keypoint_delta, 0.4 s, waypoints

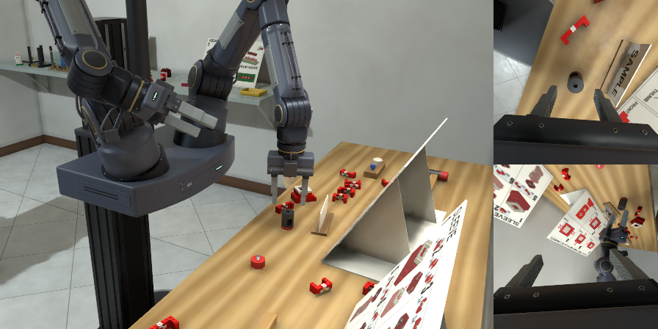R -85 253 856, 87 47 14, -35 41 84, 110. L 112 494 1044, 0 100 0, 99 0 -11, 60. Base. Camera 575, 0 36 93, 100 -1 0

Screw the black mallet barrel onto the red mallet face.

R500500500500500499500501499 L499545501497500518506501483 B500500500
